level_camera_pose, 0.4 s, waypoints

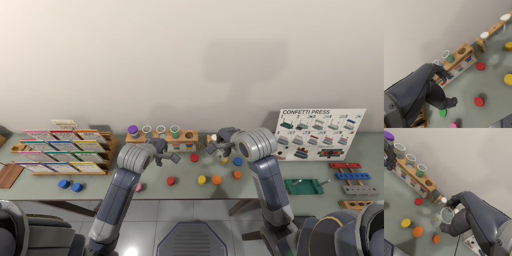R 121 513 299, 0 100 0, -16 0 99, 37, tips 15 19 124, 24 72 126, 6 72 125, -10 42 56, -22 42 51. L -126 574 296, 0 100 0, -9 0 -100, 52, tips 15 -13 124, 24 -80 126, 6 -80 125, -10 -40 66, -21 -39 59. Base. Head 0 52. Camera 1588, 0 79 61, 100 0 0
R530628325500600500484500599037t500500500i500500500m500500500r500500500l500500500 L468644324500600500491500400052t500500500i500500500m500500500r500500500l500500500 B500500500 E500500

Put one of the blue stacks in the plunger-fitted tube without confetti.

R520623338500600500484500599023t501515497i499492499m500495499r500499501l501499501 L451638322500600500512500401048t500499500m500502500r500499499
